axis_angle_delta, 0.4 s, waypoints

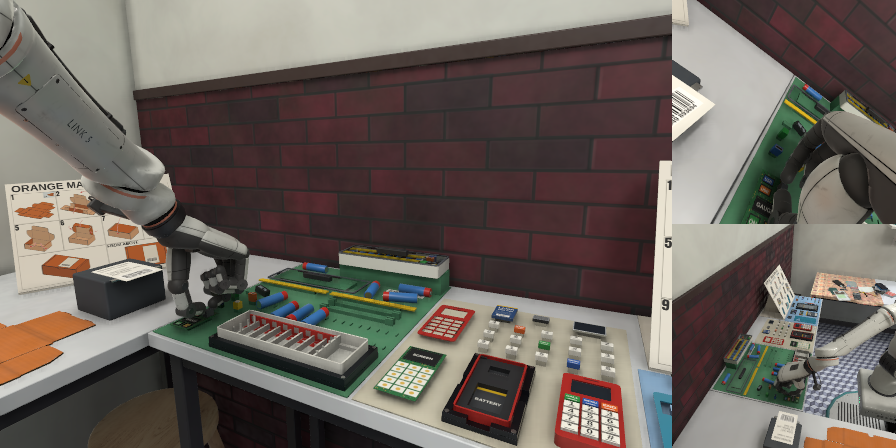R 560 297 14, 0 0 -100, 100 -2 0, 0, tips 24 50 154, 26 82 157, 9 62 99, -14 57 89, -30 57 80. Base. Camera 97 -271 309, 83 53 -20, 53 -85 -3

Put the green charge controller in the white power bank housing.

position: 0.0 -0.1 0.7; gripper: 0.0; thumb: 0.1 0.7 -0.3; index: 0.1 -0.7 -0.4; middle: 0.0 0.0 -0.6; ring: 0.0 0.1 -0.7; little: 0.0 0.1 -0.4
base: 0.0 0.0 0.0
